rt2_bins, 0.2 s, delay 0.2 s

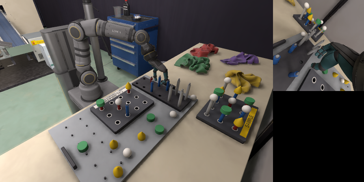R 462 189 129, -1 -1 -100, 100 6 -1, 27, tips 12 20 105, 20 59 105, 5 59 105. Base. Camera 799 -297 514, -57 55 -61, 70 71 -1

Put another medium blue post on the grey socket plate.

0 129 142 124 128 128 128 170 128 128 128 128 128 128 128 128 128 128 128 128
